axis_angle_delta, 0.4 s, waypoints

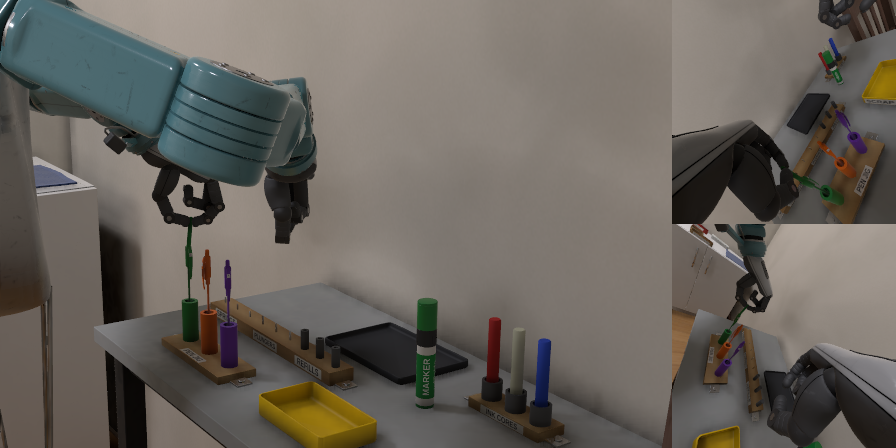R 410 -195 1007, 7 8 -99, 67 73 11, 5, tips 17 32 106, 18 62 108, 6 43 74. L 408 70 961, 1 1 -100, -94 34 -1, 0, tips 18 -36 106, 19 -53 108, 7 -45 63. Base. Camera -284 -1341 1384, 54 80 -26, 83 -55 1

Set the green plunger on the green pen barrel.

right position: 0.1 0.0 -0.1; gripper: 0.5; thumb: 0.0 0.0 0.1; index: 0.0 0.0 0.0; middle: 0.0 0.0 0.0
left position: -0.2 0.1 -1.6; rotation: -0.33 -0.95 0.00 5.4; thumb: 0.1 -0.4 -0.2; index: 0.1 0.3 -0.1; middle: 0.0 0.0 0.0
base: 0.0 0.1 0.0
